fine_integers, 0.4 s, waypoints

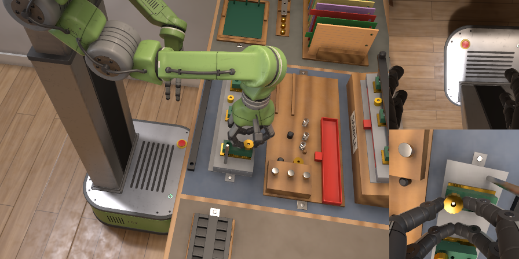R 395 -219 893, 0 -1 -100, -98 -22 0, 18, tips 18 -18 146, 18 17 146, -18 5 141, -18 -6 141. L 126 179 603, 0 0 -100, 0 -100 0, 126, tips 18 74 147, 18 -74 147, -18 -74 147, -18 74 147. Base. Camera 357 -750 1692, -10 55 -83, 99 17 -1
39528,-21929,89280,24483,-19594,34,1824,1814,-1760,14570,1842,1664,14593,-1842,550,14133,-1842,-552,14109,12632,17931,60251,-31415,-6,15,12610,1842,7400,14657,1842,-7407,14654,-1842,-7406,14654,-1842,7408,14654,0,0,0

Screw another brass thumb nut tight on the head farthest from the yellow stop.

41042,-22243,89355,14167,-27972,-23,324,1813,140,13770,1842,-1028,13289,-1842,-850,13533,-1842,864,13492,12629,17928,60254,-31421,-6,12,12610,1842,7400,14657,1842,-7407,14654,-1842,-7406,14654,-1842,7408,14654,4,15,1
